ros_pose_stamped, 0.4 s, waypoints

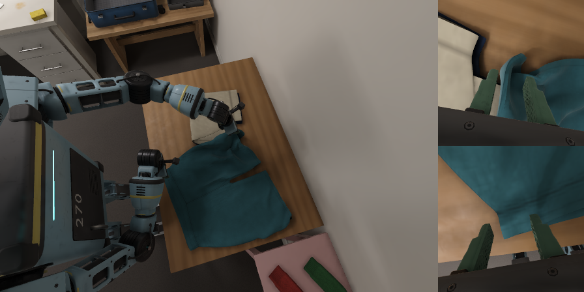R 280 98 814, 4 -1 -100, 6 -100 1, 49. L 653 190 885, 41 1 -91, 4 -100 0, 34. Base. Camera 460 -191 1763, 10 33 -94, 96 -28 0
right_pose: {position: {x: 0.2803, y: 0.0983, z: 0.8137}, orientation: {x: 0.999, y: 0.030, z: 0.020, w: 0.003}}
right_gripper: {position: 0.0491}
left_pose: {position: {x: 0.6534, y: 0.1901, z: 0.8852}, orientation: {x: -0.977, y: -0.020, z: -0.211, w: 0.002}}
left_gripper: {position: 0.0342}
base: {forward: 0.0000, left: 0.0000, turn_left: 0.000}

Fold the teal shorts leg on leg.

right_pose: {position: {x: 0.2804, y: 0.0979, z: 0.8019}, orientation: {x: 0.999, y: 0.025, z: 0.021, w: 0.004}}
left_pose: {position: {x: 0.6686, y: 0.1917, z: 0.8323}, orientation: {x: -0.972, y: -0.013, z: -0.234, w: 0.001}}
